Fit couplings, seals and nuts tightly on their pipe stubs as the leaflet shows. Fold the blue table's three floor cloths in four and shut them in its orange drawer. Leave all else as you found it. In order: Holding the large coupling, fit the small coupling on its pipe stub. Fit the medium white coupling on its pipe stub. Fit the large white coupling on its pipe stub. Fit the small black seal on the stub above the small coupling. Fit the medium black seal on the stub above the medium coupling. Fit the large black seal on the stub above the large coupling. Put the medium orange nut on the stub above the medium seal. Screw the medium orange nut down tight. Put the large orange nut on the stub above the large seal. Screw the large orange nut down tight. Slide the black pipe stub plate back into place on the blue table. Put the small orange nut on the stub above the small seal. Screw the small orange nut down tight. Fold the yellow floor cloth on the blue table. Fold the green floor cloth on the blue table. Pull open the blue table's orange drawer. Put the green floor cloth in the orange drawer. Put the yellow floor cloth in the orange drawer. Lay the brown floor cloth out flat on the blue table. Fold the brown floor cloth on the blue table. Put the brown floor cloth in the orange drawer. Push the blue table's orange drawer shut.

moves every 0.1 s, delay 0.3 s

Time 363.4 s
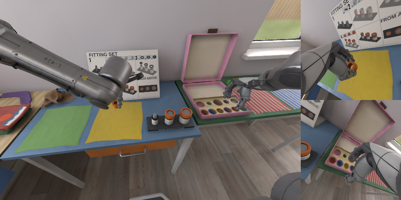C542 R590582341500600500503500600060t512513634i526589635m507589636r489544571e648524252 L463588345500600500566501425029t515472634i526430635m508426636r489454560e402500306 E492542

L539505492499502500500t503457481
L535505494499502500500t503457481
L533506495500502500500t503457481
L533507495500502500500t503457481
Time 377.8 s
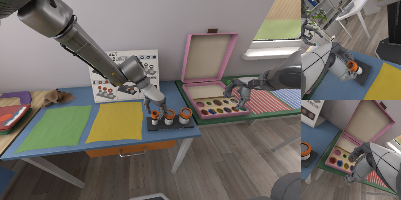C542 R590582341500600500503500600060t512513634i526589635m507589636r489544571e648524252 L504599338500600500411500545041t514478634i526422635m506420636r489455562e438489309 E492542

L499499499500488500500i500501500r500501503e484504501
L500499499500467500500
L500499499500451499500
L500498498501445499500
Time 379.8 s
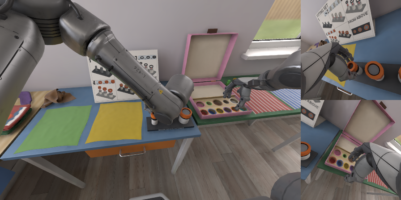C542 R589582341500600500503500600060t512513634i526589635m507589636r489544571e648524252 L505599339500600500568500426041t514478634i525421635m507420635r489457571e448499315 E492542

Lt501491500i500510500m500510500
Lt500501500i500510500m500504500
Lt501484496i499506498m499508496r500500499
Lt503466488i498512495m499515493r500500497
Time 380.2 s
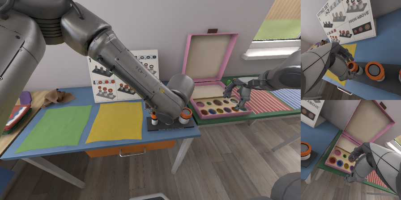C542 R590582341500600500503500600060t512513634i526589635m507589636r489544571e648524252 L505599339500600500568500427035t514476634i525424635m507424636r489457571e449499315 E492542

Lt506454480i497519492m499521490
Lt504463486i498516495m500517493r500500497
Lt503470490i498513496m500515494r500500497
Lt503470490r500500497
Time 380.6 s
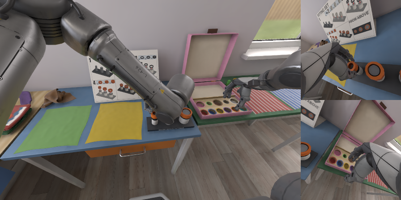C542 R590582341500600500503500600060t512513634i526589635m507589636r489544571e648524252 L505599339500600500568500427031t515474634i526428635m506426635r489457570e449499314 E492542

Lt503470489r500499497
Lt503469489r500499497
L499499499500510500500t503469489r500499497
L499500499500528500500t503469489r500499497e480498500
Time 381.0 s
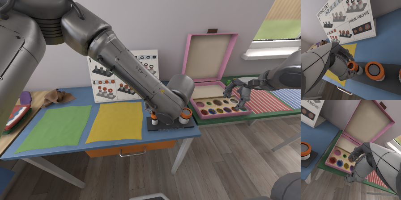C542 R590582341500600500503500600060t512513634i526589635m507589636r489544571e648524252 L505599339500600500568500427030t515473634i526428635m507426635r489457566e449499315 E492542

L499500499501543500500t503470489
L499500498501548499500t503467488i498514496m499516494r500499499
L498500498500549499500t504463486i498516495m499518493r500498499e450508501
L498500498500549500500t504459483i497518494m499520492
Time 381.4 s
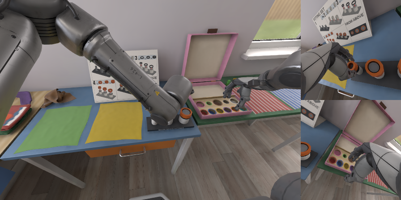C542 R589582341500600500503500600060t512513634i526589635m507589636r489544571e648524252 L505599339500600499554500416030t515473634i526428635m507426635r489455562e445499315 E492542

L498500498500548500500t505458481i497520493m500521491
L498500499499548499500t504458481e451512494
L497500499499549499500t504458482
L497500499500549499500t504458482e473499490
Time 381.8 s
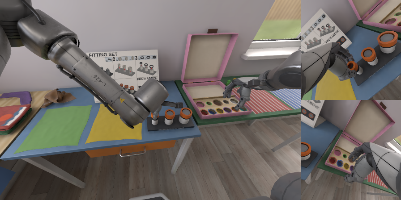C542 R590582341500600500503500600060t512513634i526589635m507589636r489544571e648524252 L505599338499600500487500401029t515473634i526428635m506426635r489453560e426501315 E492542

L498500499500549499500t504459482
L498501499499548499500t504458482
L498501499499548499500t504458482
L499500499500548499500t504458482e558466493
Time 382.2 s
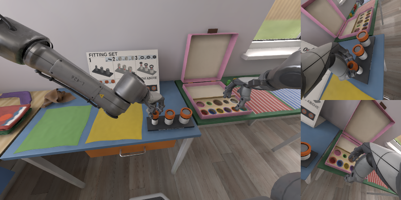C542 R590582341500600500503500600060t512513634i526589635m507589636r489544571e648524252 L505599338499600500427499432029t515472634i526428635m507426635r489453560e411503311 E492542

L499500500500548500500t504458482
L498499500499549500500t504458481i497519493e549500507
L498500499499538501500t504458481e528511510
L497500499499519501500t504458481
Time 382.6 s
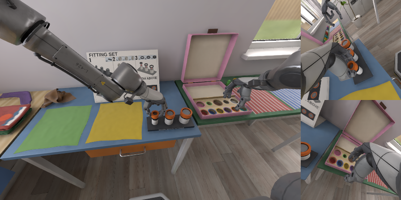C542 R590582341500600500503500600060t512513634i526589635m507589636r489544571e648524252 L505599338500600501400501495029t515473634i526428635m507427635r489453560e424490307 E492542

Lt504459482
Lt504459482i498521493m499522490
Lt503459482
Lt501478493i498511497m499512496
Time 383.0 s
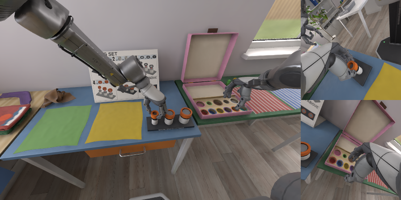C542 R590581341500600500503500600060t512513634i526589635m507589636r489544571e648524251 L504599338500600500411500545029t515472633i525427635m507426635r489453560e435490309 E492542

Lt500501500i499500500m500501500
Li499499500m501500500
Lm501500500
L499500499t500500499i499499500m500500499
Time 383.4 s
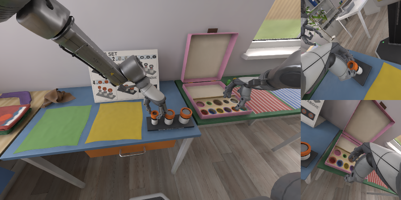C542 R590581341500600500503500600060t512513634i526589635m507589636r489544571e648524251 L504599338500600500411500545030t515472633i526427635m507425635r489453560e436490309 E492542

Lm500499500
Lt499504500i500496500m500496500
Lt499505501i500494500m500496500r500502505
Lt499503501i500496500
L500499499500501500500i500499500m500501500r500501506
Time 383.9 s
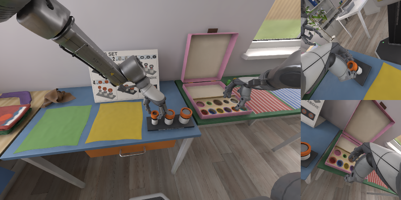C542 R590581341500600500503500600060t512513634i526589635m507589636r489544571e648524252 L504599338500600500411500545035t515475633i525424635m507422636r489453560e436490309 E492542

L500499499500489500500t500499500i500502500m500502500r500501506e487502501
L500499499500467500500t500499500m500502500r500501505
L499499499501451500500r500501504
L500498498501445499500
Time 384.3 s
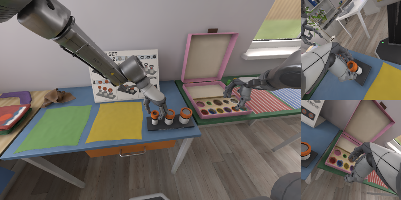C542 R590581341500600500503500600060t512513634i526589635m507589636r489544571e648524252 L504599338500600500410500544043t514478634i525420635m507420635r489455566e436490309 E492542

L500498498501444500500
L498499498500444500500e462533509
L499499499500444500500
L500498499501445500500e510516512
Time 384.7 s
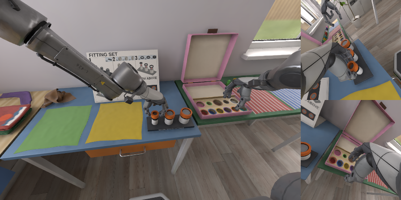C542 R590582341500600500503500600060t512513634i526589635m507589636r489544571e648524252 L505599338500600500403500478040t514478634i525421635m507421635r489456571e421492308 E492542

L501499499501445500500e534502511
L501499499502445500500
L501499499501444501500e559489505
L500499499501444501500
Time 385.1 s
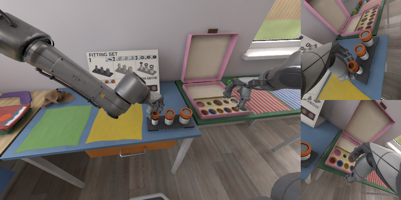C542 R590582341500600500503500600060t512513634i526589635m507589636r489544571e648524252 L505599338500600498448499415040t514478634i525421635m507421635r489456571e414501311 E492542

L500499500501444502500e562491499
L499499499500445502500
L499499498500457502500
L500499498500478502500
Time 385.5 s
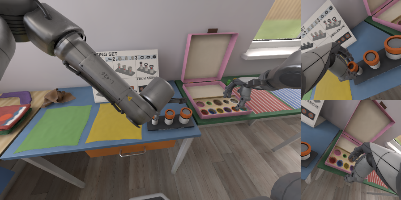C542 R590581341500600500503500600060t512513634i526589635m507589636r489544571e648524252 L505599339502600500525499403040t514478634i525421635m507421635r489456571e434498314 E492542

hold
hold
Lt500497500i500503500m500504500
Lt501494500i500507500m500507500
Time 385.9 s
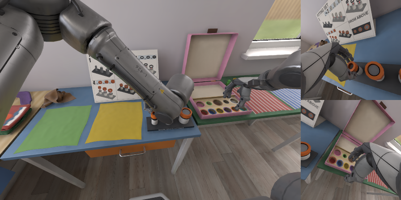C542 R589582341500600500503500600060t512513634i526589635m507589636r489544571e648524252 L505599339500600500568499427040t514478634i525421635m507421635r489456571e449497313 E492542

Lt501491500i500509500m500510500
L499499499t500501500i500507500m500501500
Lt501484496i499506498m499508496r500500498
Lt503466488i498513495m499516492r500500497
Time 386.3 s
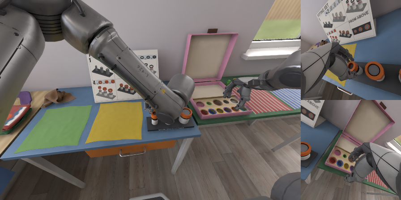C542 R589582341500600500503500600060t512513634i526589635m507589636r489544571e648524252 L505599339500600500568500426034t514475634i525426636m507425636r489456571e450498313 E492542

Lt504460485i498516494m499518492r500500497
Lt503469489i498513496m500515494r500500497
Lt503470489r500500497
Lt503470489i498513496r500500497
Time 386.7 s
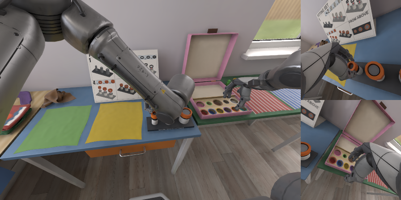C542 R590582341500600500503500600060t512513634i526589635m507589636r489544571e648524252 L505599339500600499568500426030t515473634i525428635m506426635r489456569e450498313 E492542

Lt503470489r500500497
Lt503469490r500499497
L499499499501510500500t502469490r500499497
L499500499500528499500t502469490r500499497e480497500
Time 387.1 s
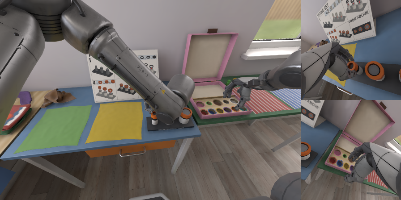C542 R590582341500600500503500600060t512513634i526589635m507589636r489544571e648524252 L505599339500600500568500426030t515473634i525428635m507426635r489456565e450498313 E492542

L499500499500542499500t503467489i498514496m499516494r500499498
L498500498500548500500t503463486i498516495m499518493r500499499
L498500498500549500500t504459483i498518494m499520492r500499499
L498500498500549499500t504457481i498520493m500521491e447511500
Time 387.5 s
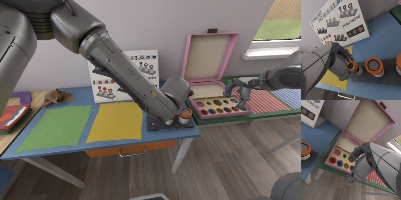C542 R589582341500600500503500600060t512513634i526589635m507589636r489544571e648524252 L505599339500600500547500412030t515473634i525428635m507426635r489455561e446497313 E492542

L498500498500549499500t504457481
L497500498500549499500t504458481e452510494
L498500499499549499500t504458481
L498500499499548499500t504458482
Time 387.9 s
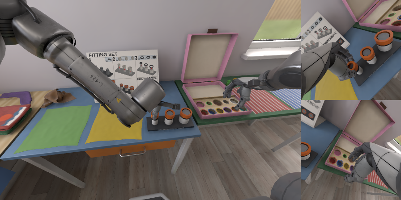C542 R590582341500600500503500600060t512513634i526589635m507589636r489544571e648524252 L505599338499600500479500402029t515473634i526428635m506426635r489454560e428499314 E492542

L498500499500548499500t504458482
L498500499500548499500t504458482
L498500499499549499500t504458482
L498500499499549499500t504458482e552471495
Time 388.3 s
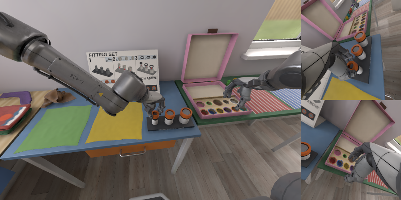C542 R590582341500600500503500600060t512513634i526589635m507589636r489544571e648524252 L505599338499600500421499439029t515472634i526428635m507426635r489454560e412501311 E492542

L498500500500548500500t504458482
L498499499500548500500t504458481i497519493e543502508
L498499499499538501500t504458482e527511511
L498500499499520501500t504458482
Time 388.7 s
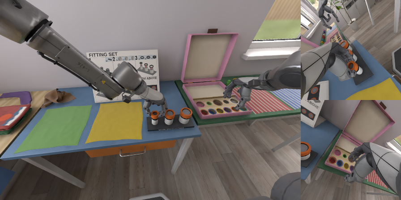C542 R590582341500600500503500600060t512513634i526589635m507589636r489544571e648524252 L505599338501600501400501504029t515472634i526428635m507426635r489454560e423490307 E492542

Lt504458482
Lt504459482
Lt504458482
Lt501478493i498510497m499511496
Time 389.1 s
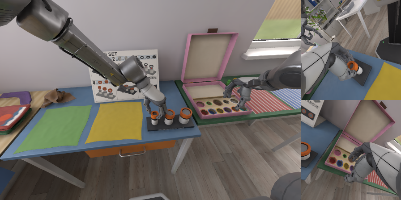C542 R590582341500600500503500600060t512513634i526589635m507589636r489544571e648524251 L504600338500600500411500546029t515472634i526428635m507426635r489454560e433492310 E492542

Lt500499500i500500501m500501500
Lt500501500i500499500m501500500
Lm501500500
Lt500500499m500500499
Lt500501500i500499500
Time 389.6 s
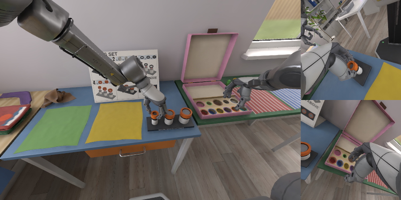C542 R590582341500600500503500600060t512513634i526589635m507589636r489544571e648524252 L504599338500600500411500546032t515474634i526426636m507424636r489454560e434492310 E492542

Lt499504500i500496500m500496500r500500501
L499499499t499505500i500494500m500495500r500502505
Lt500502500i499496500r500501506
Li499500500m499500500r500501506
L500499499500488500500m500502500r500501506e488502500
L500499499500467500500i500501500
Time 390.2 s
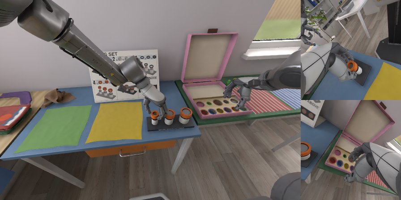C542 R590582341500600500503500600060t512513634i526589635m507589636r489544571e648524252 L504600338500600500411500546041t514478634i526422635m507420635r489455562e434492310 E492542

L499499499500451499500r500501503
L500498498501445499500m500501500
L500498498501444500500
L499499499501444501500
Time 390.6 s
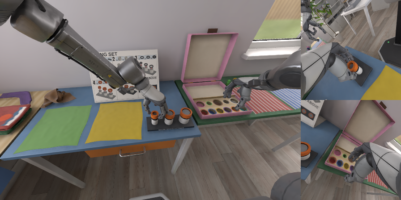C542 R590582341500600500503500600060t512513634i526589635m507589636r489544571e648524251 L504600338500600500403500526041t514478634i525421635m507420635r489456570e429491309 E492542

L499499500501445500500e490521510
L499498500501445500500
L501498499501445500500e535499509
L501499499501444501500
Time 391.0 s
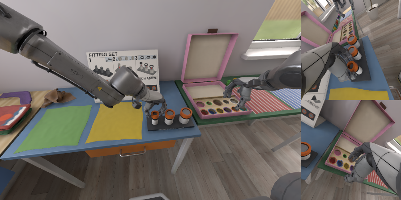C542 R590581341500600500503500600060t512513634i526589635m507589636r489544571e648524252 L505600338499600499414499449041t514478634i526421635m507421635r489457571e414497309 E492542

L500499500501444501500e560488503
L500499500501445501500
L499499500501445502500e561492498
L499499500501444502500
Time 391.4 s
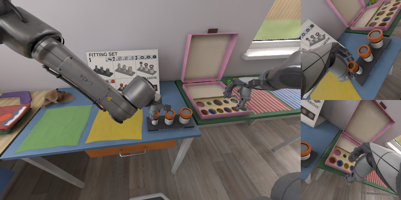C542 R590581341500600500503500600060t512513634i526589635m507589636r489544571e648524252 L505599338501600498476499403040t514478634i526421635m507421635r489457571e424498313 E492542

L500498499501456502500
L500498498500478502500
L499499498
hold
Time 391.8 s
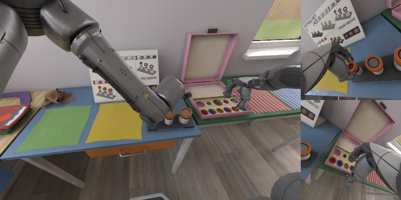C542 R590581341500600500503500600060t512513634i526589635m507589636r489544571e648524252 L505600339502600499553499415041t514478634i526421635m507421635r489457571e446495312 E492542

Lt500498500i500503500m500503500
Lt501494500i500506500m500507500
Lt501491501i500509500m500509500
Lt501494501i500510500m500501500
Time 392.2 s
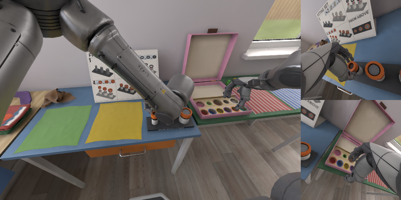C542 R589581341500600500503500600060t512513634i526589635m507589636r489544571e648524252 L505599338500600499568499427040t514478634i526421635m507421635r489457571e452496312 E492542

Lt501486496i499506498m500507497r500500499
Lt503468488i498513495m499515493r500500497
Lt504462485i497516494m499519492
Lt503470490i498513496m499515494r500500497
